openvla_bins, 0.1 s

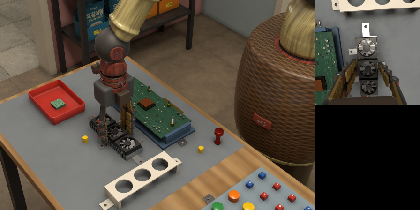R -113 73 1244, -3 77 64, -77 39 -50, 61. Camera 885, 3 -77 -64

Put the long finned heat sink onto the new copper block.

128 128 128 128 128 128 89
